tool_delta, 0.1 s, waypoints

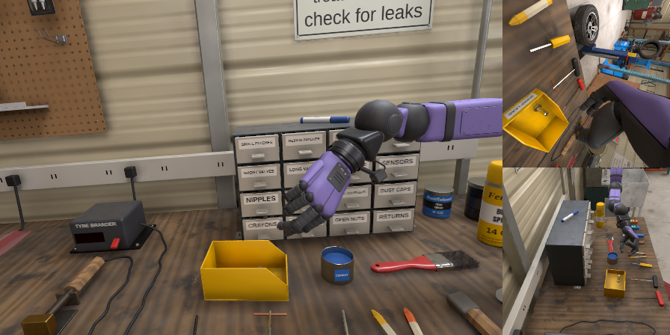R 51 230 461, -73 59 35, -25 24 -94, 30, tips 15 25 121, 23 70 123, 6 70 122, -9 31 78, -19 32 70. Camera 403, -2 27 96, 100 8 0

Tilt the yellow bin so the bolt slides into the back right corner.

R514504511501500501501t500499500i500500500m500500500r500500499l500500500
